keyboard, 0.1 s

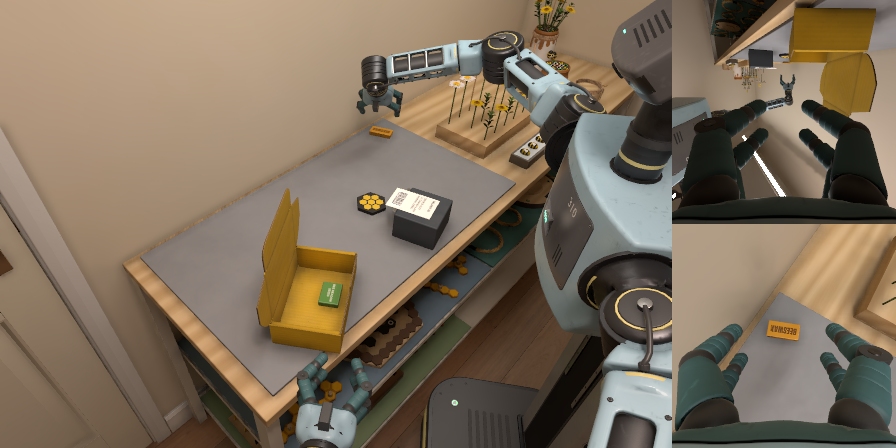R 134 709 1263, 16 77 62, 97 -3 -22, 87, tips 19 -51 131, 19 51 131, -19 51 131, -19 -51 131. L 5 676 380, 17 17 97, -98 0 18, 36, tips 19 26 131, 19 -26 131, -19 -26 131, -19 26 131. Base. Camera 846, 0 69 73, 100 0 0

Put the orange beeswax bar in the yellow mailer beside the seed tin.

R> d3 r1 w13 e2
